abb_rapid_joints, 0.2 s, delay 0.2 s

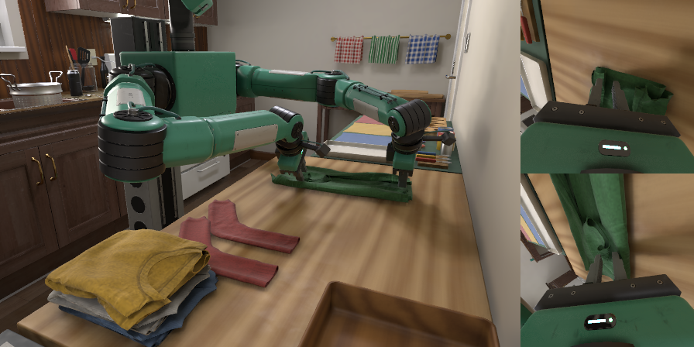R joints 81 48 -90 123 -86 49 -109, 465 -49 39, 0 65 -76, 0 -76 -65, 20. L joints 88 -3 -95 47 73 -108 49, 723 41 30, -1 49 -87, 1 -87 -49, 19. Torso joints 501. Base. Camera 778 -946 352, -42 85 -32, 90 44 -1
T_ROB_R: MoveAbsJ [81.0,48.2,-89.7,123.4,-86.4,49.3,-109.5], vmax, fine, tool0;
T_ROB_R: g_MoveTo 19.5;
T_ROB_L: MoveAbsJ [88.0,-3.0,-94.9,46.9,72.6,-107.7,48.6], vmax, fine, tool0;
T_ROB_L: g_MoveTo 19.3;
Set_torso [500.5];
Set_base [0.0,0.0,0.0];

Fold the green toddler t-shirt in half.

T_ROB_R: MoveAbsJ [83.4,50.7,-89.6,124.5,-83.2,50.6,-111.1], vmax, fine, tool0;
T_ROB_R: g_MoveTo 23.5;
T_ROB_L: MoveAbsJ [89.2,-1.1,-91.7,49.9,74.4,-107.5,49.5], vmax, fine, tool0;
T_ROB_L: g_MoveTo 26.4;
Set_torso [499.3];
Set_base [0.0,-0.1,0.0];
